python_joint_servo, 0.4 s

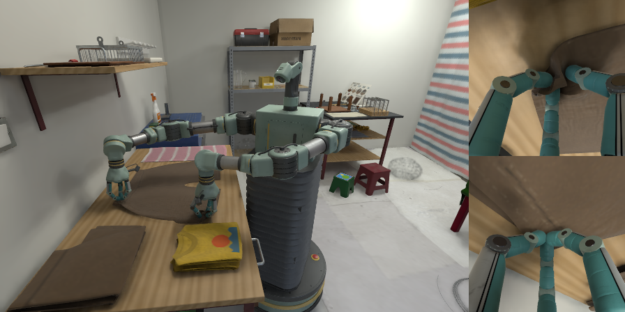R joints 81 62 -77 55 -129 102 93, 539 -596 814, 10 -2 -99, 67 74 5, 0, tips 0 -10 144, 6 3 142, -7 4 142. L joints 87 -17 -96 68 -123 101 8, 436 -200 793, 1 -1 -100, 69 -72 2, 19, tips 0 34 145, 8 4 140, -8 4 140. Torso joints 253. Base. Camera 1068 259 1379, -81 -43 -39, -46 89 -1
right.servo_j([1.406, 1.074, -1.349, 0.961, -2.248, 1.786, 1.628])
right.gripper.move(0.000)
right.move_thumb(0.000, -0.010, 0.144)
right.move_index(0.006, 0.003, 0.142)
right.move_middle(-0.007, 0.004, 0.142)
left.servo_j([1.522, -0.301, -1.668, 1.194, -2.140, 1.757, 0.147])
left.gripper.move(0.019)
left.move_thumb(0.000, 0.034, 0.145)
left.move_index(0.008, 0.004, 0.140)
left.move_middle(-0.008, 0.004, 0.140)
torso.move(0.253)
base.move(0.000, 0.000, 0.000)

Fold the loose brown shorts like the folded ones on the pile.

right.servo_j([1.407, 1.075, -1.349, 0.964, -2.249, 1.787, 1.629])
right.gripper.move(0.013)
right.move_thumb(0.000, 0.009, 0.132)
right.move_index(-0.016, -0.009, 0.125)
right.move_middle(0.015, -0.009, 0.125)
left.servo_j([1.519, -0.311, -1.675, 1.175, -2.134, 1.765, 0.136])
left.gripper.move(0.023)
left.move_thumb(0.000, 0.030, 0.146)
left.move_index(0.016, -0.009, 0.146)
left.move_middle(-0.016, -0.010, 0.146)
